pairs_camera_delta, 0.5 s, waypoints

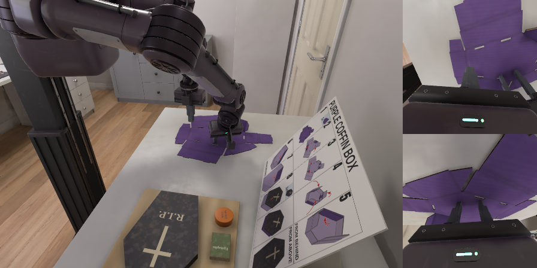R 76 19 904, -8 43 90, -99 10 -13, 38. L -41 -62 940, 2 84 53, 95 15 -28, 0. Base. Camera 1320, -2 -84 -54

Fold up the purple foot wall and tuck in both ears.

R: position x=-1 y=+7 z=+3 rotation rx=-0.6 ry=+0.1 rz=+0.1 | L: position x=-77 y=+5 z=+10 rotation rx=+0.0 ry=-8.3 rz=-4.6
